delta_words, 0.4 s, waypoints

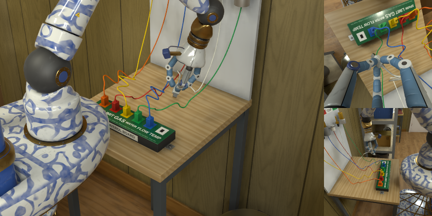R 47 836 1354, -33 94 2, 1 -2 100, 12, tips 0 -10 145, 15 6 145, -15 5 144. Camera 1717, 0 56 83, 100 0 0

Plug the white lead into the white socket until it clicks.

R left 9 down 8 near 53 tipaway 20 ccw 15 tipleft 4 close 12t500502499i481497491m518497491
